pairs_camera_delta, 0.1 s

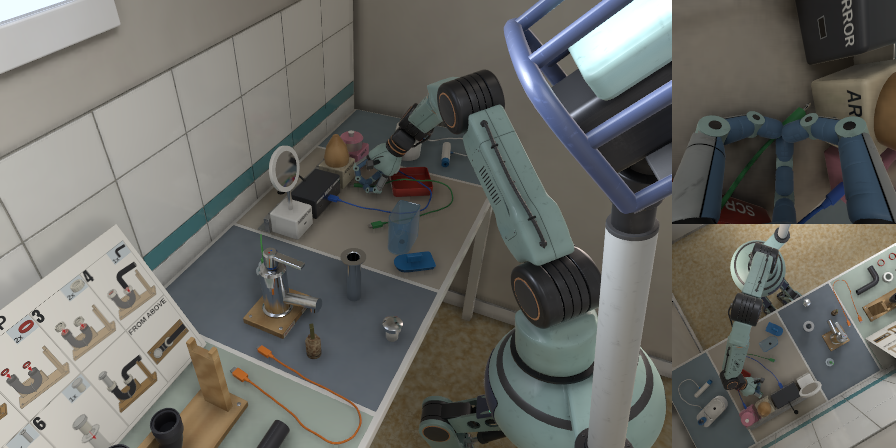R 78 -109 1504, -52 60 60, -26 -79 56, 2, tips 0 -10 132, 5 3 129, -9 6 132. Base. Camera 855, -3 -78 -62

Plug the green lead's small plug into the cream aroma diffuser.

position x=-1 y=-2 z=-1 rotation rx=-0.1 ry=+0.0 rz=+0.0 grip=-2 thumb thumb_x=+0 thumb_y=+5 thumb_z=-4 index index_x=-5 index_y=-3 index_z=-2 middle middle_x=+8 middle_y=-5 middle_z=-6
